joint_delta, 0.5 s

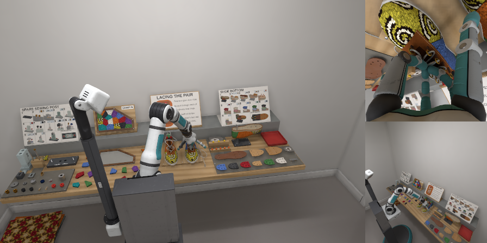R joints 29 27 111 1 17 -19, 587 -291 106, 37 -20 -91, 90 -15 40, 1, tips 0 -10 133, 102 -33 139, 7 8 133, -4 3 135, -100 -33 139. Torso joints 693. Base. Camera -838 -131 1203, 85 -6 -53, -10 -99 -5

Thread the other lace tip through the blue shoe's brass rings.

R523498523803467176499t500503498i504499497m497497497r503498498l501501501 B500500500
